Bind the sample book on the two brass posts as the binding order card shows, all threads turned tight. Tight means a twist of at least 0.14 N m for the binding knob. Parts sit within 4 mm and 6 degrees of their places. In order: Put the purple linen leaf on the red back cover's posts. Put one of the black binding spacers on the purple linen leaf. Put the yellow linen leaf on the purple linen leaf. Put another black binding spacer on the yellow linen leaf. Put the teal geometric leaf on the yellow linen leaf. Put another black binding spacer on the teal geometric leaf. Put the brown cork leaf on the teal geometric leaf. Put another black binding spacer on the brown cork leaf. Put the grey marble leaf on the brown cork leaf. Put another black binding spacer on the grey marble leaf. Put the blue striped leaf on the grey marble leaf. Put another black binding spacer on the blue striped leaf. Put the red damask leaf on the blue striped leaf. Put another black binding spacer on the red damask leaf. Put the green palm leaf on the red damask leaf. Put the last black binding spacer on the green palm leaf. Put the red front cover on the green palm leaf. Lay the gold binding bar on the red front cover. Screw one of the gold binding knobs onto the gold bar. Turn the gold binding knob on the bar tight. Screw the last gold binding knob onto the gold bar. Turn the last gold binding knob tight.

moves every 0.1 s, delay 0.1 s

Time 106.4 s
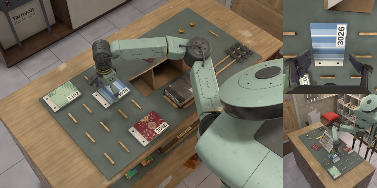C553 R462788471501600499566499425108e552733475

hold
hold
hold
hold
R500505500
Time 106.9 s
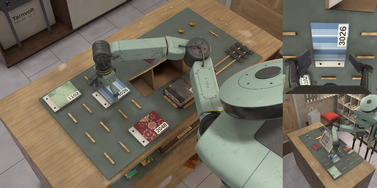C553 R462789471500600500566500425108e552734475

R500511500
R500512500
R500508500500499500482
R500504500
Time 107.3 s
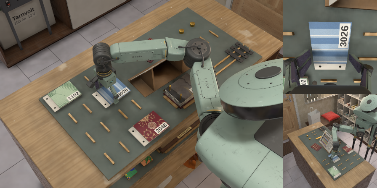C553 R462792471500600500566500425107e552735476

R500501500500500500500
hold
hold
R500491500
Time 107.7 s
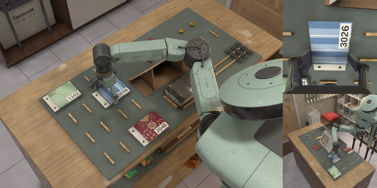C553 R462793471500600500566500425099e552736476

R501481498
R507468492
R514462484
R524467472
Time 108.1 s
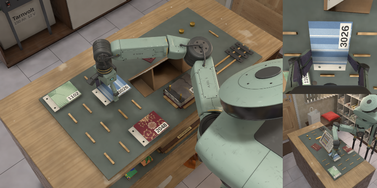C553 R463784469500600500566500425099e553732475

R531479463
R535488459
R537490460
R541491464
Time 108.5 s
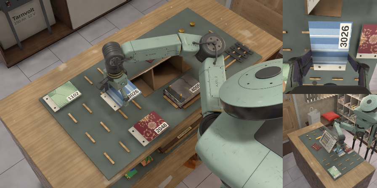C553 R476775454499600501566501425099e562725473

R546492471
R551493484
R554495497
R552497512
